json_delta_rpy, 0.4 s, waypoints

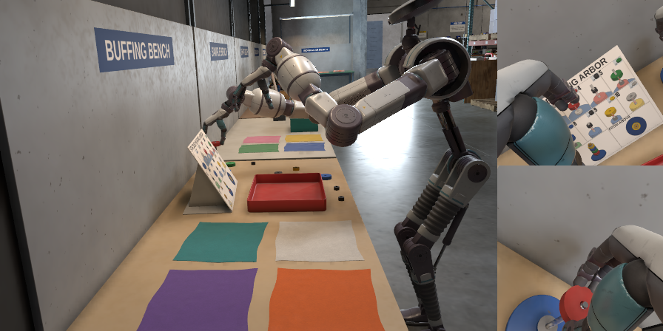R 1007 -151 173, -1 -2 -100, 100 0 -1, 45, tips 21 24 153, 30 89 155, 6 90 154. L 776 151 376, 0 0 -100, -100 0 0, 119, tips 22 14 152, 30 -130 154, 6 -130 154. Base. Camera 614 2005 586, 10 -96 -24, -99 -9 -5

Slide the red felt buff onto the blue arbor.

{"right": {"position": {"x": -0.4, "y": -0.5, "z": 1.0}, "grip": 0.26, "thumb": {"thumb_x": 0.6, "thumb_y": 17.4, "thumb_z": -2.8}, "index": {"index_x": -0.6, "index_y": -8.8, "index_z": -1.9}, "middle": {"middle_x": -0.4, "middle_y": -6.0, "middle_z": -1.4}}, "left": {"position": {"x": -0.5, "y": 0.0, "z": -0.1}, "rotation": {"roll": -0.1, "pitch": 0.0, "yaw": 0.0}}, "base": {"forward": -0.8, "left": 0.2, "turn_left": 0.0}}
